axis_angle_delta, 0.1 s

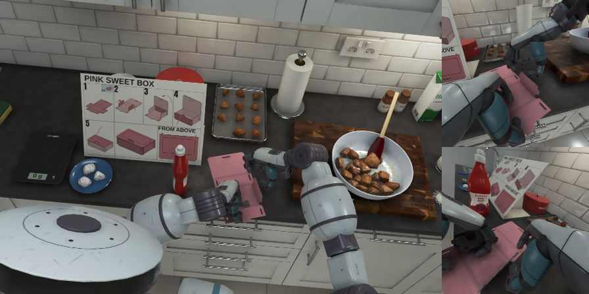R 692 -256 939, -17 19 -97, 62 78 4, 25, tips 24 27 133, 25 90 135, 8 54 93. L 578 -222 912, 2 -42 -91, -98 -20 7, 25, tips 24 -26 134, 25 -90 134, 8 -54 93. Camera -104 -209 2121, 60 7 -79, 20 -98 7

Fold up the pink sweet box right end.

right position: -0.4 0.8 0.0; rotation: -0.06 1.00 -0.01 0.7; gripper: 2.5; thumb: 0.0 0.0 0.0; index: 0.0 0.0 0.0; middle: 0.1 0.0 0.0
left position: -0.1 -0.1 -0.7; rotation: 0.15 0.98 -0.15 0.5; gripper: 2.6; thumb: 0.0 0.0 0.1; index: 0.0 0.0 0.1; middle: 0.0 0.0 0.1
